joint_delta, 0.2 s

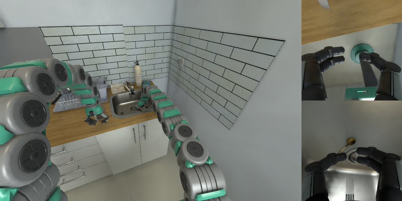R joints 4 28 -4 3 11 21 -119, 934 -122 34, 33 19 -93, -50 86 0, 20, tips 0 -19 130, 12 18 131, -12 18 131. L joints -5 9 2 22 -4 22 87, 603 183 241, 0 0 -100, -14 -99 0, 30, tips 0 25 130, 12 -23 131, -12 -23 131. Camera 35 -20 797, 78 -19 -60, -23 -97 0

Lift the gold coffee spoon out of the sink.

R503508503489497506496501t500500500i500500500m500500500 L500500500500500500500499t500500500i500500500m500500500
